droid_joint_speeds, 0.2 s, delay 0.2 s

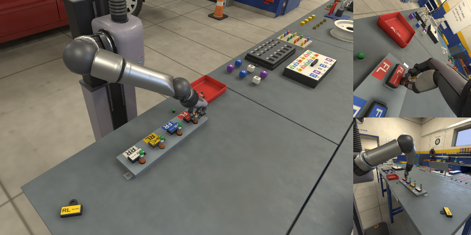R joints 122 33 49 108 135 29 143, 450 21 901, 0 0 -100, 18 98 0, 7, tips 13 28 104, 20 46 105, 5 51 106, -8 36 47. Torso joints 714. Base. Camera 852 -548 1524, -49 55 -68, 72 69 4

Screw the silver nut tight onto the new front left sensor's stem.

[-0.40, 0.04, 0.44, -0.36, 0.16, 0.66, -0.84, 0.80, -0.002, -0.017, 0.002, 0.000, 0.017, 0.001, 0.000, 0.019, 0.001, 0.000, 0.000, 0.000, 0.000, 0.000, 0.000, 0.00]
